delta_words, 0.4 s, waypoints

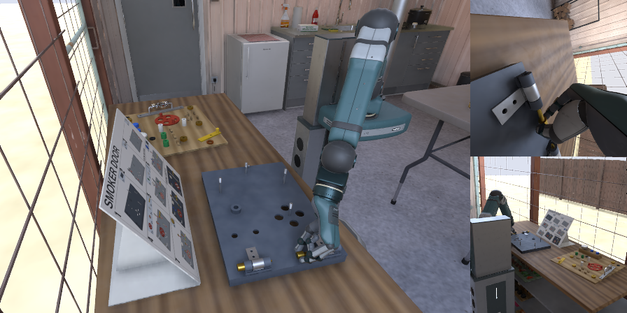R 160 536 437, -57 82 -4, 24 12 -96, 3, tips 17 33 124, 17 59 125, 7 45 63. Base. Camera 581, 1 53 85, 100 -1 0

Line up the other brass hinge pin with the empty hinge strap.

R right 7 away 2 tipright 1 open 2t500498500i500502500m500500500 B500500500
